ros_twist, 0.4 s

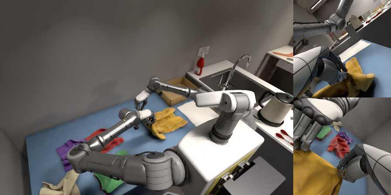R 657 -35 168, 0 4 -100, -1 100 4, 0, tips 18 48 133, 25 62 136, 7 58 134, -11 54 131. L 512 -35 169, 0 -38 -92, -1 92 -38, 0, tips 18 -48 133, 25 -61 136, 6 -59 135, -11 -54 131. Base. Camera -120 446 1081, 63 -42 -66, -52 -85 5

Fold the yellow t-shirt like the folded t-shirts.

right_twist: {linear: {x: -0.001, y: 0.103, z: -0.094}, angular: {x: -0.22, y: 0.01, z: -0.02}}
right_gripper: {position: 0.000}
right_thumb: {thumb_x: 0.000, thumb_y: 0.000, thumb_z: 0.000}
right_index: {index_x: 0.000, index_y: 0.000, index_z: 0.000}
right_middle: {middle_x: 0.000, middle_y: 0.000, middle_z: 0.000}
right_ring: {ring_x: 0.000, ring_y: 0.000, ring_z: 0.000}
left_twist: {linear: {x: -0.002, y: 0.104, z: -0.093}, angular: {x: 0.04, y: 0.00, z: 0.00}}
left_gripper: {position: 0.000}
left_thumb: {thumb_x: 0.000, thumb_y: 0.000, thumb_z: 0.000}
left_index: {index_x: 0.000, index_y: 0.000, index_z: 0.000}
left_middle: {middle_x: 0.000, middle_y: 0.000, middle_z: 0.000}
left_ring: {ring_x: 0.000, ring_y: 0.000, ring_z: 0.000}
cmd_vel: {linear: {x: 0.000, y: 0.000}, angular: {z: 0.000}}
